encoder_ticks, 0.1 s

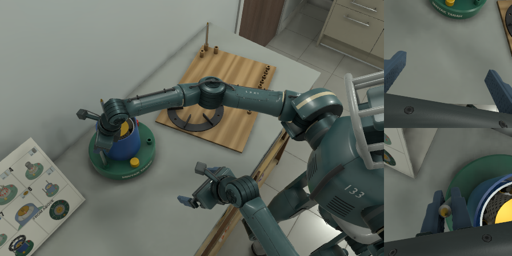R joints 94 35 -86 39 77 -73 25, 699 -425 180, 41 -15 -90, -35 -94 -1, 11. L joints 103 12 -85 94 -90 58 -159, 462 -142 260, 27 -59 -76, -91 -42 0, 110. Torso joints 374. Base. Camera 649 245 1127, -23 -54 -81, -93 37 2
3122,2448,1074,2486,2919,1216,2328,11,3219,2185,1078,3113,1021,2705,242,110,374,0,0,2048

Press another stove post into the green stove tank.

3118,2450,1076,2488,2921,1217,2328,0,3220,2185,1078,3114,1020,2705,242,110,374,0,0,2048
